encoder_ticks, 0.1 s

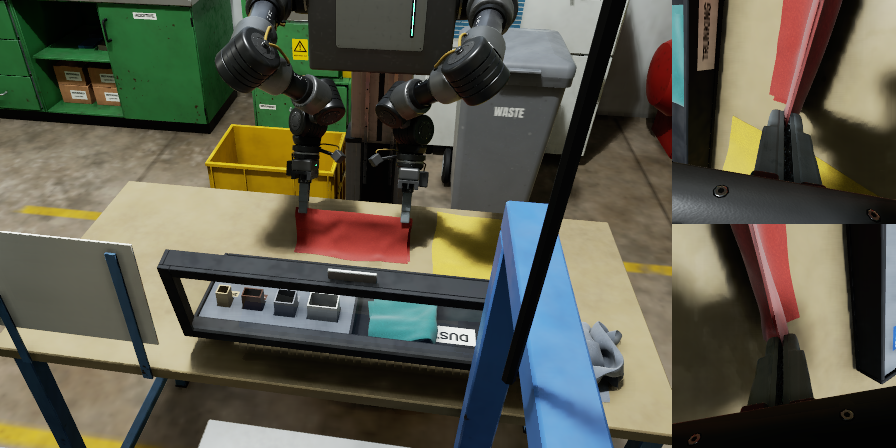R joints 87 0 -138 130 -74 -53 136, 396 -152 88, 47 0 -88, 88 -2 47, 2. L joints 86 -5 -132 124 -76 -47 134, 403 97 89, 47 -1 -89, -89 1 -47, 3. Torso joints 893. Base. Camera 1513 84 884, -80 -11 -60, -14 99 0
3036,2052,480,3523,1202,1441,3600,2,3030,1991,542,3455,1187,1508,3570,3,893,0,0,2048

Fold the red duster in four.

3007,2014,446,3519,1181,1421,3665,0,3010,1954,502,3453,1183,1490,3623,6,893,0,0,2048
